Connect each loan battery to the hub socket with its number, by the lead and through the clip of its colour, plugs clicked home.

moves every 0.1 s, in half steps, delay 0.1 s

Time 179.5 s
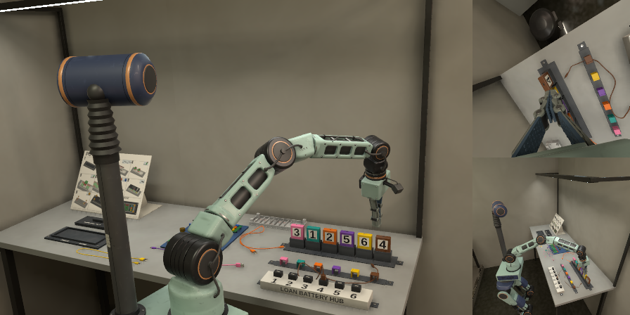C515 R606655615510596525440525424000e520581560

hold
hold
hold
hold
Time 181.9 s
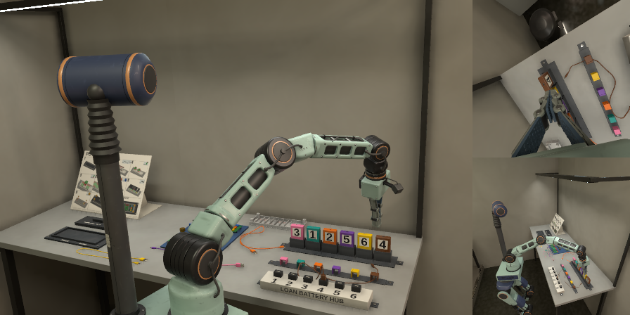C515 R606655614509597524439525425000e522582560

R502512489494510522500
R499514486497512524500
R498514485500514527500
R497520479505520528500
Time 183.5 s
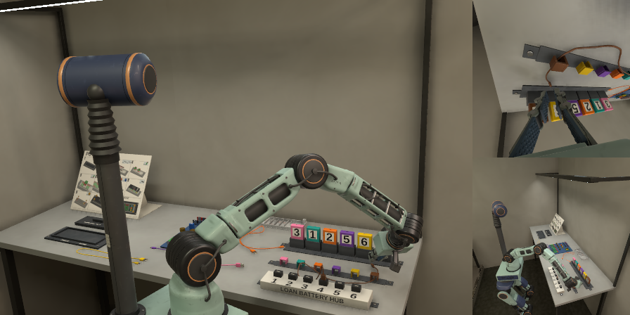C515 R603681603489567573401500485016e539586539

hold
hold
hold
hold
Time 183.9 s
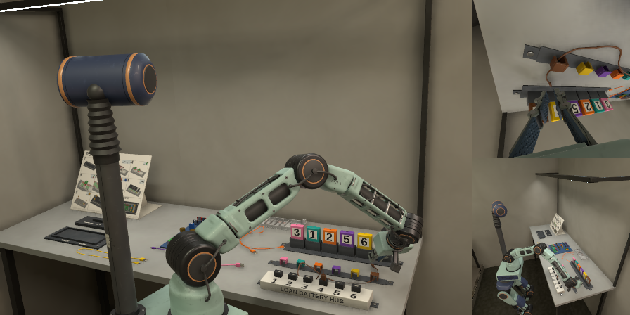C515 R603681603489567573401500485016e539586540

hold
hold
hold
hold
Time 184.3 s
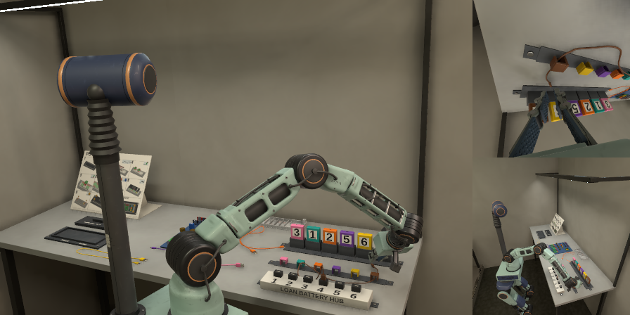C515 R603681603489567573401500485016e539586540

hold
hold
R498514506516500503497
R497528513529500507500
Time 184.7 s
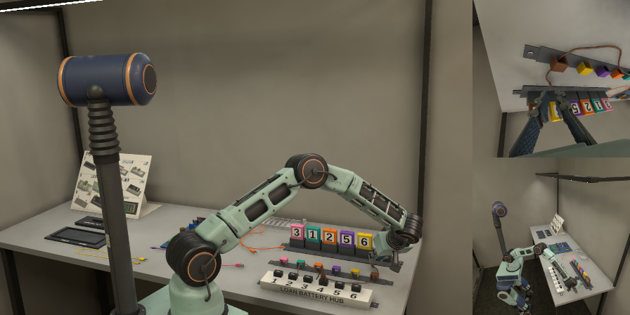C515 R603681603489566574401500485016e540588538

R498532511524500505500
R497526513514500502500
R498518509
R500514503503500500500
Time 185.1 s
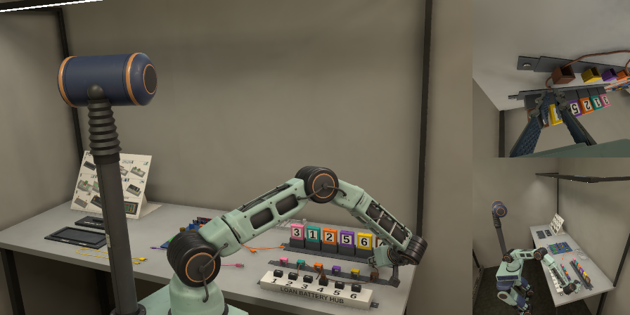C515 R602688606487554583401499485013e545595535

R501512498
R498510499
R500506500
hold
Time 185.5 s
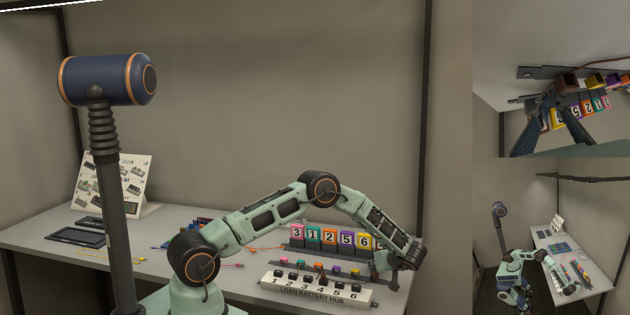C515 R603689606487553584401500485013e546597535

hold
hold
R500502500
R500498497
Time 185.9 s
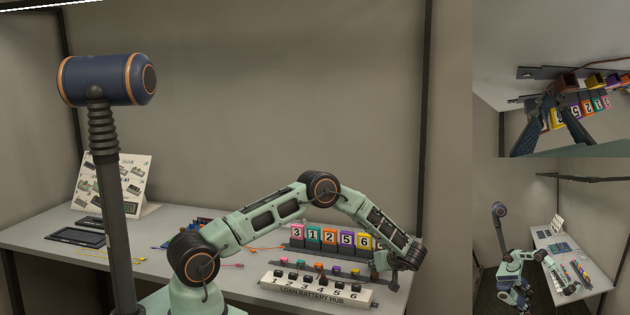C515 R603689606487553584401500485013e546597535

R500500497
R501502498
R500502500500500500487
hold
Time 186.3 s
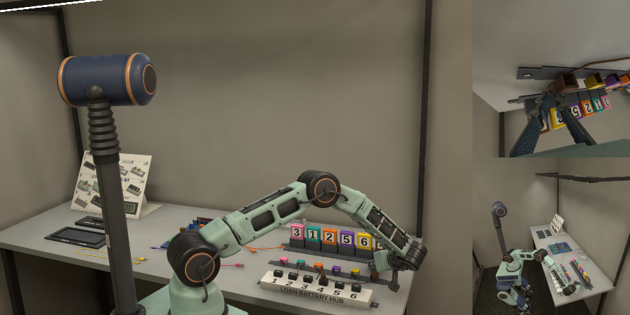C515 R603689606487553584401500485013e546597535

hold
hold
hold
hold
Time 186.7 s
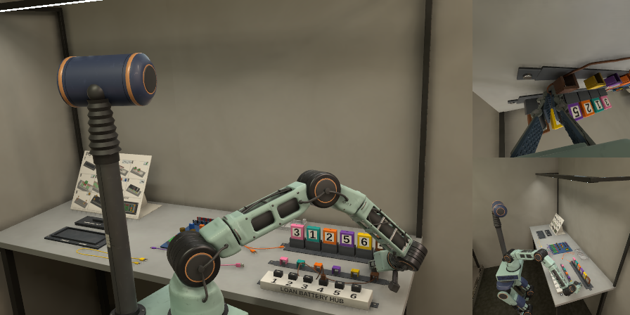C515 R603689606487553584401500485005e546597535

hold
hold
R502498501498500499500
R502488501494498495500
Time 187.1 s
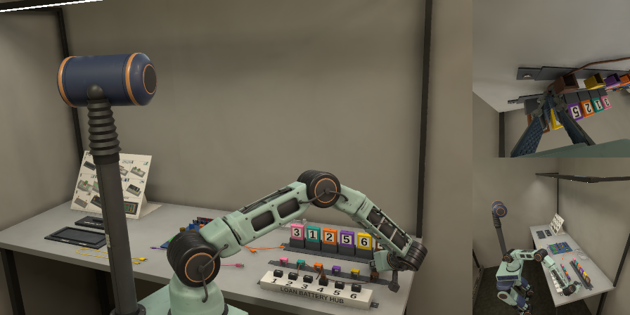C515 R603689606487553584401500485005e546596535

R502474504489492491500
R501450508482486481500
R504428514473480473500
R504418517465476467500
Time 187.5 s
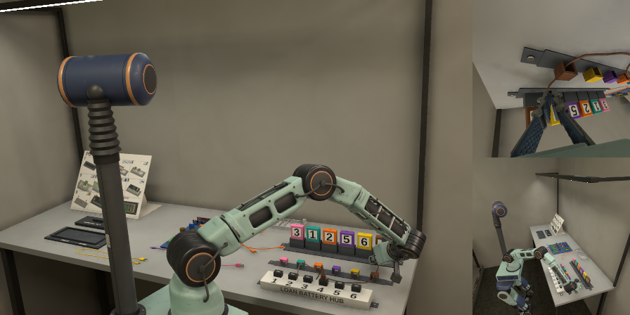C515 R603681607487563577403509477005e539587540

R507418519461472463500
R510420522457470457500
R513422525454468455500
R516436527456468456500e447496560
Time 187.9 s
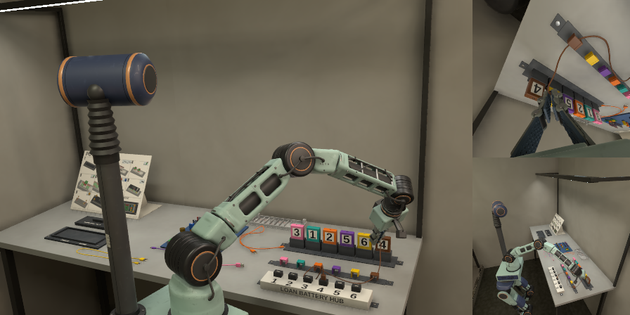C515 R605664611496586552416525452005e527578550

R517454529457470457500
R519474530457470457500
R522490530459472459500
R520508526467476465500
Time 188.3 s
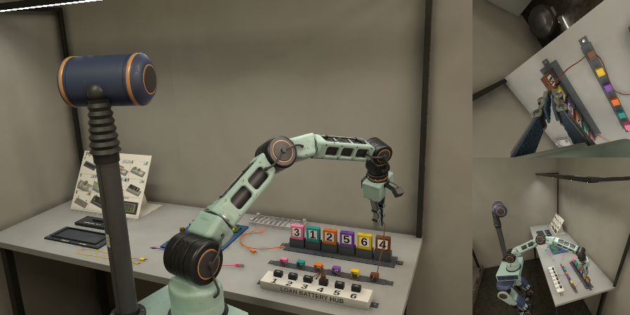C515 R609654617517596523439528426005e518582563

R515516519476482473500
R509514508485488484500
R505510504492494491500
R502508501
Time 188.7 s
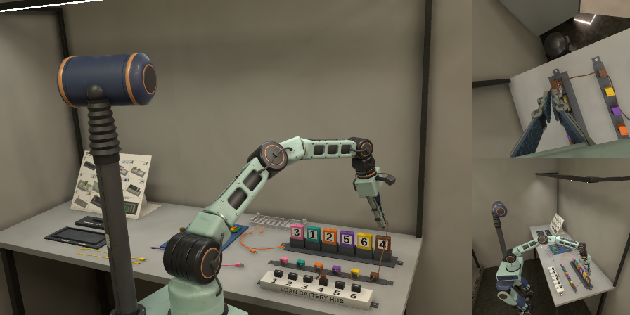C515 R612657620532594510453524415005e515586568

hold
hold
hold
hold
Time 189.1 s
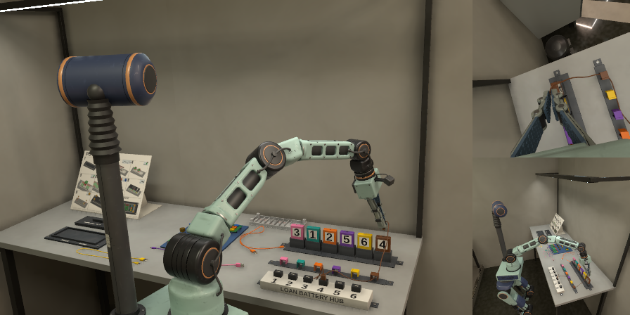C515 R612658620533594509454524415005e514586568

hold
hold
hold
hold
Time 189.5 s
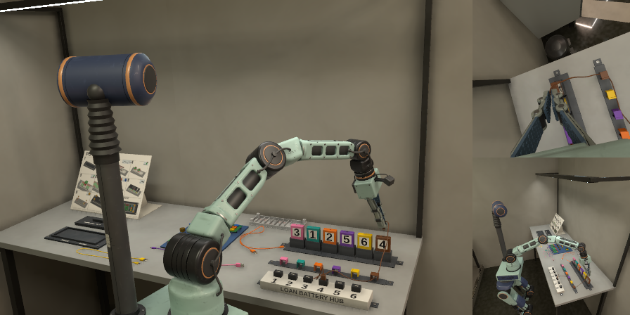C515 R612658620532594509454524415005e514586568

hold
hold
hold
hold
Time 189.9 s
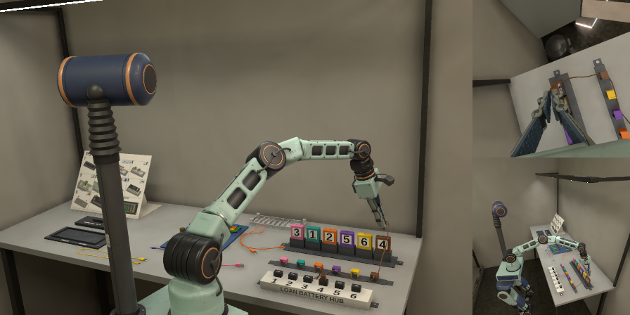C515 R612658620532594509454524415005e514586568

hold
hold
hold
hold
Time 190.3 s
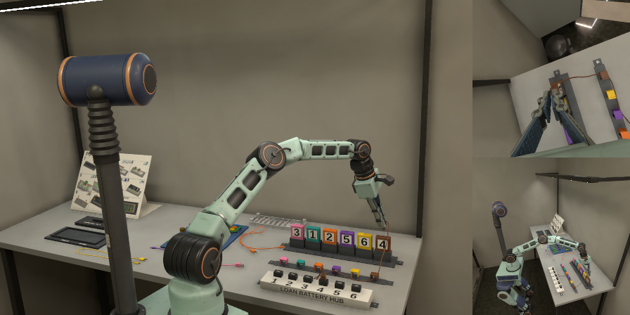C515 R612658620532594509454524415005e514586568

hold
hold
hold
hold
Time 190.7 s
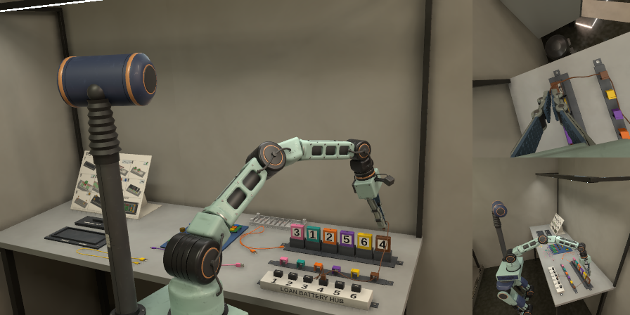C515 R612658620532594509454524415005e514586568

hold
hold
hold
R500508500
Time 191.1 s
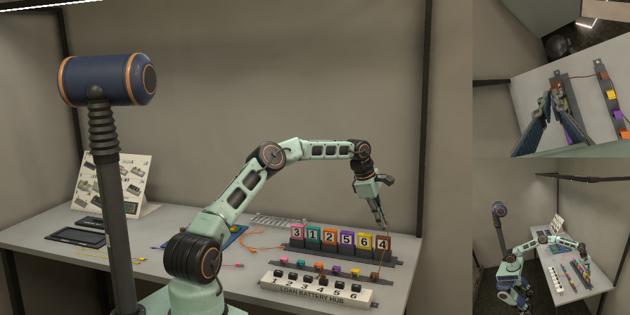C515 R612658620532594509454524415005e514586568

R498516499
R498520499500502500500
R498518499
R498514499
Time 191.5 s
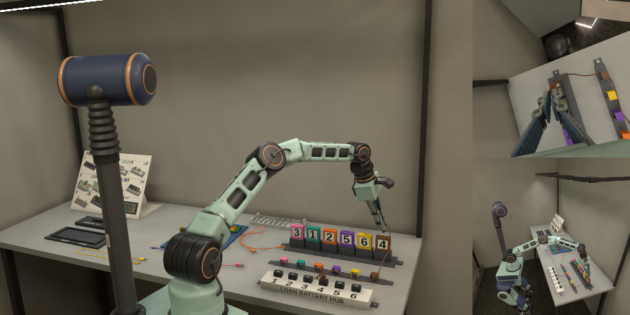C515 R612661620532594509453524415005e514587569

R498510499
R498508499
R500506497
R498504496
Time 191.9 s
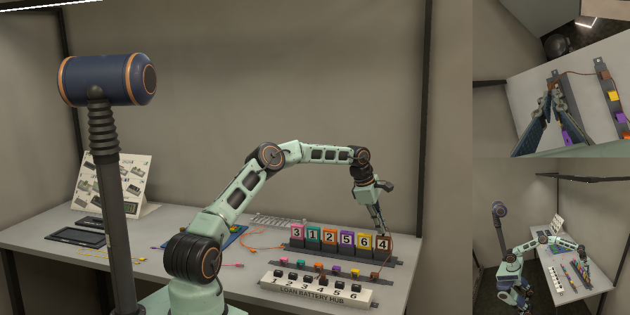C515 R611663620533594509453525415005e513586569

R498504496
R498504493
R498504493
R504502495
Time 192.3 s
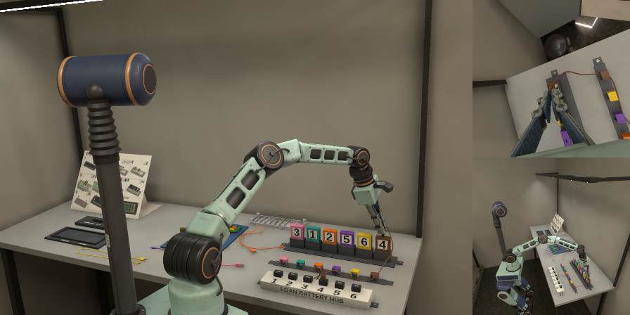C515 R611663619533594509453525415005e513585569

R508502497
R511502496
R511504496497500500500
R506504500486500495500
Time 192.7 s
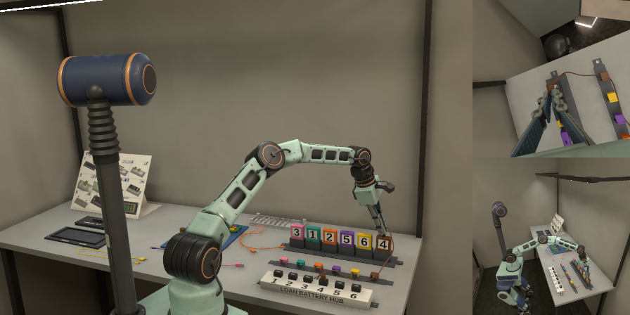C515 R612663619532594509453524415005e515587569

R502504504474500488500
R502506507468500482500
R502508507469500484500
R500508506469500484500
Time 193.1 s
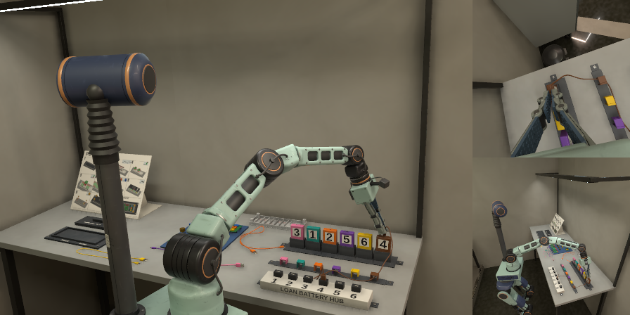C515 R612663620540591492455512412005e513597575

R500508506471500485500
R502510504481500491500
R500510503
R499512502
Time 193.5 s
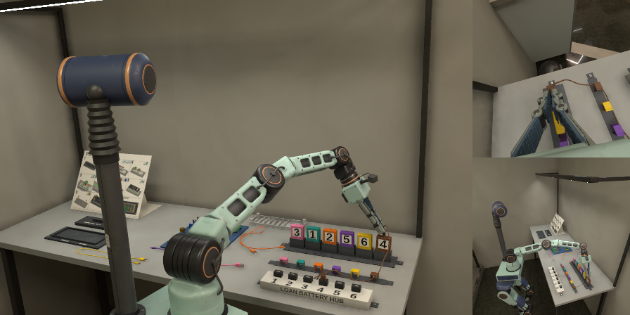C515 R611664622548585477455501411005e514606577

R497516503
R499518502
R503520500
hold
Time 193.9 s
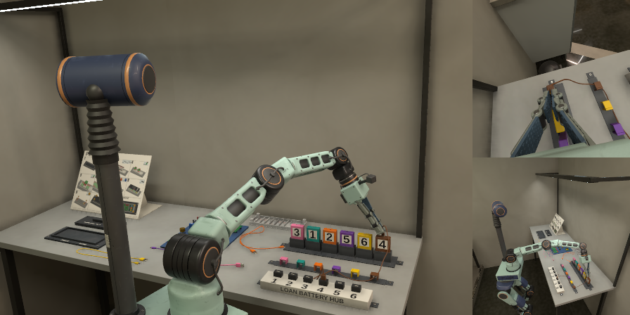C515 R610664622548584477455501410005e513606577

hold
hold
hold
hold
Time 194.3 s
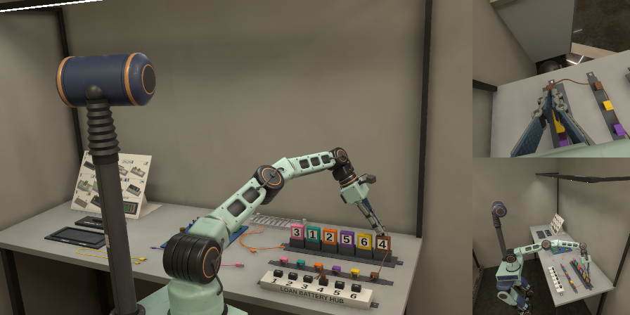C515 R610665622548584477456501410005e514607577

hold
hold
R501506498500500503510
R500500500500500500507
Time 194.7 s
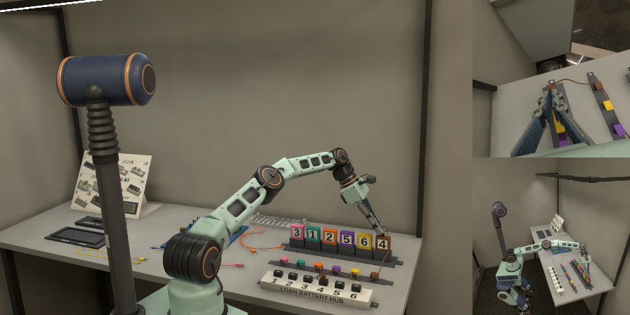C515 R610665622548585477456501410005e514607577

R502496501
R499492502500500500500
hold
hold
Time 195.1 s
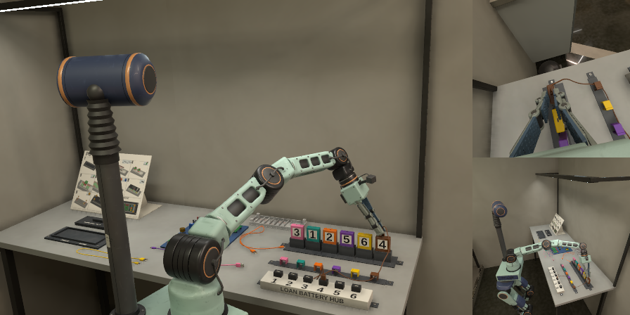C515 R610664622548585477455501411013e514606577

hold
R500500500500500500487
hold
hold
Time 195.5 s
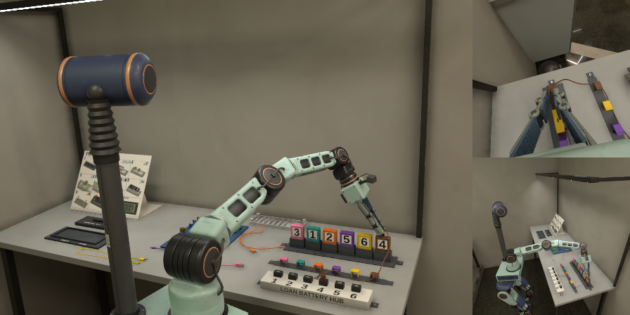C515 R610664622548585477455501411007e514606577

hold
hold
hold
hold
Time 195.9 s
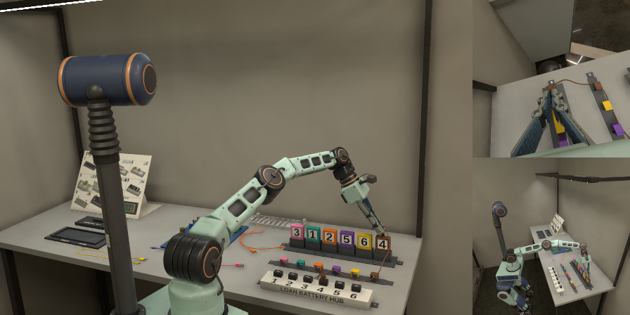C515 R610664622548585477455501411005e514606577

hold
hold
R502504501
R502510501
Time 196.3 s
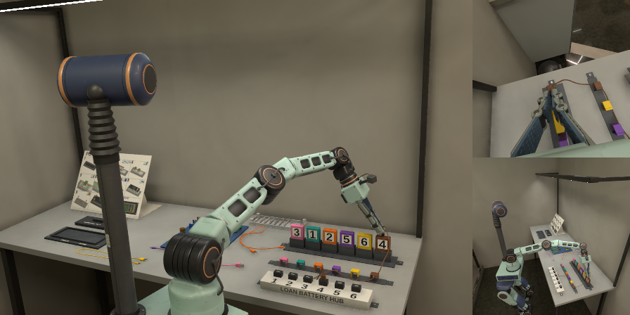C515 R610664622548585477455501411005e514607577

R503516500502500501500
R503520500
R503526500
R503530500
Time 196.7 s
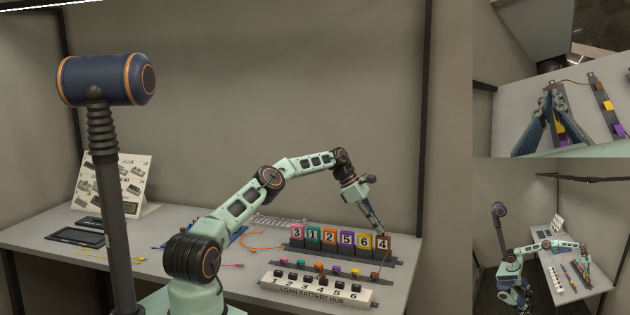C515 R610665622548585477455502410005e514607577

hold
hold
R501522498
R501516498
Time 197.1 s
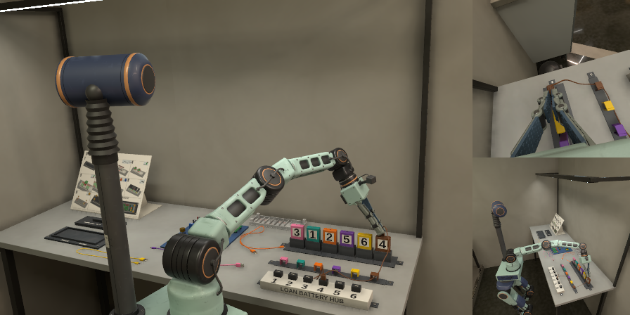C515 R610665622549584477455502410005e514607577

R503512500
R501508498
R501508498499500502500
hold
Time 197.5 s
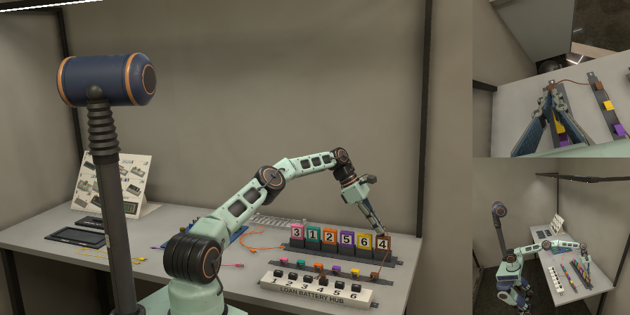C515 R610665622548585477455501410005e514607577

hold
hold
hold
hold
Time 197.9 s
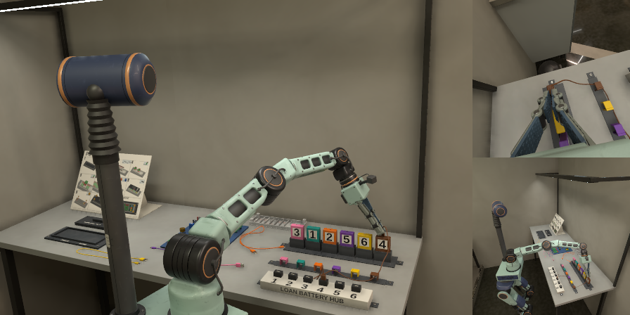C515 R610665622548585477455501410005e514607577

hold
hold
hold
hold
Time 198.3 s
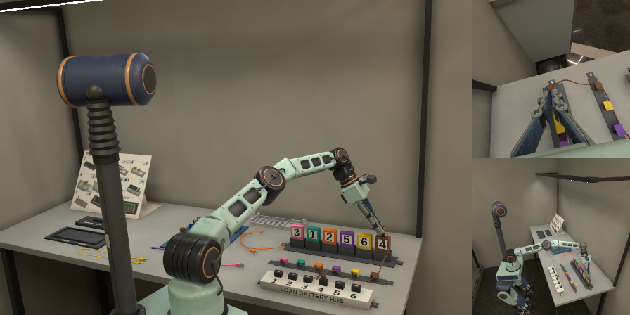C515 R610665622548585477455501410005e514607577

hold
hold
hold
hold
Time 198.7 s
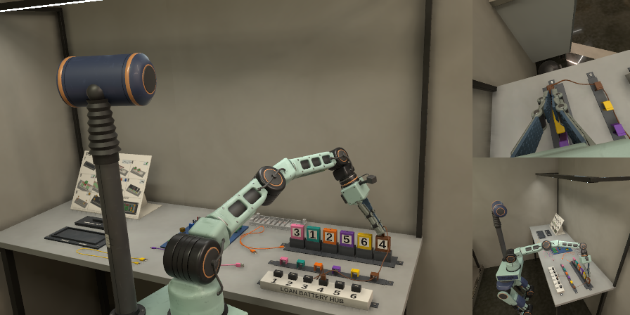C515 R610665622548585477455501410005e514607577

hold
hold
hold
hold
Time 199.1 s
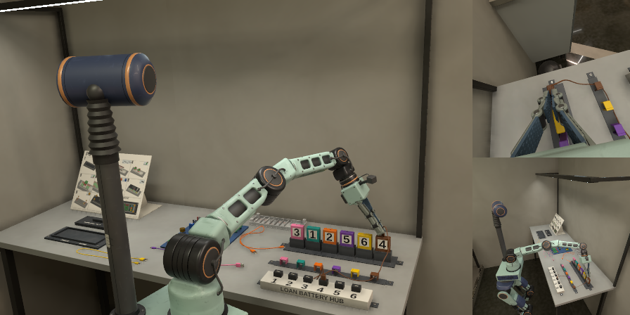C515 R610665622548585477455501410005e514607577

hold
hold
hold
hold
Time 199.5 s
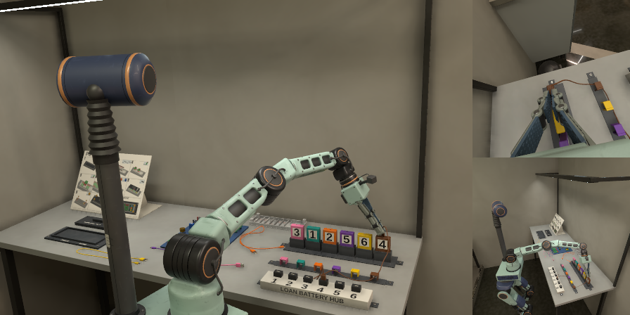C515 R610665622548585477455501410005e514607577

hold
hold
hold
hold
